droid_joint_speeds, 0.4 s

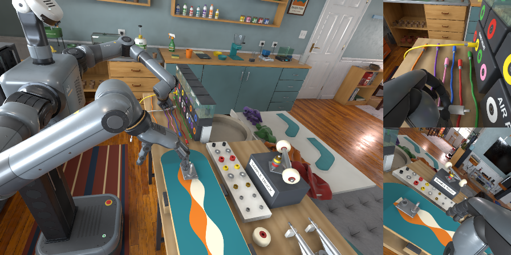R joints -20 84 49 107 -91 83 -173, 444 -421 1175, 0 0 -100, 100 0 0, 96, tips 17 -13 122, 29 106 123, 6 107 125, -18 107 121. L joints 86 62 -93 98 -112 91 8, 569 241 954, 57 3 -82, 43 -86 28, 0, tips 15 -36 107, 24 -52 108, 6 -45 64, -14 -42 57. Torso joints 666. Base. Camera 393 -826 1570, 24 79 -56, 97 -21 12

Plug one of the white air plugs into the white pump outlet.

[0.00, -0.01, 0.01, 0.01, 0.00, 0.01, 0.00, 0.00, 0.000, 0.000, 0.000, 0.000, 0.000, 0.000, 0.000, 0.000, 0.000, 0.000, 0.000, 0.000, -0.04, -0.07, 0.06, -0.27, 0.08, -0.06, -0.06, 1.00, 0.000, 0.000, 0.000, 0.000, 0.000, 0.000, 0.000, 0.000, 0.000, 0.000, 0.000, 0.000, 0.000, 0.000, 0.000, 0.000]
